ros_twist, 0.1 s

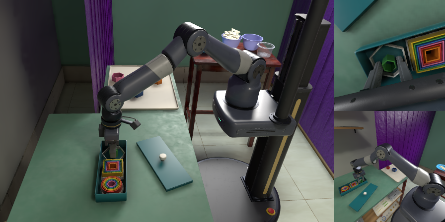R 629 262 29, 0 -1 -100, 1 100 -1, 33. Base. Camera 581 1075 754, -14 -82 -56, -99 13 6

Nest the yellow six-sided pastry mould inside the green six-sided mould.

twist: {linear: {x: -0.002, y: -0.010, z: 0.068}, angular: {x: 0.00, y: 0.00, z: 0.00}}
gripper: {position: 0.033}
cmd_vel: {linear: {x: 0.000, y: 0.000}, angular: {z: 0.00}}
